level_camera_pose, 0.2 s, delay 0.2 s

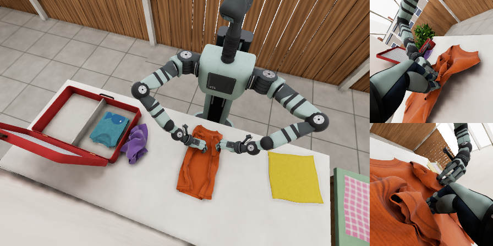R 108 1068 420, 34 94 -10, 90 -35 -26, 0, tips 11 40 103, 18 38 104, 4 40 106, -11 38 103. L 192 1021 411, -33 94 11, 89 34 -30, 0, tips 12 -29 106, 17 -41 105, 2 -41 106, -11 -38 102. Base. Camera 1082, 0 87 48, 100 0 0
R527767355534594490590465474000t500500500i500500500m500500500r500500500 L548755353467594511589534470000t500500500i500500500m500500500r500500500 B500500500

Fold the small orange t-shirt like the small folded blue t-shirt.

R527768355534594490590465473000t503519490i497488494m500493496 Lt503472488i499514494m502507496r500499500
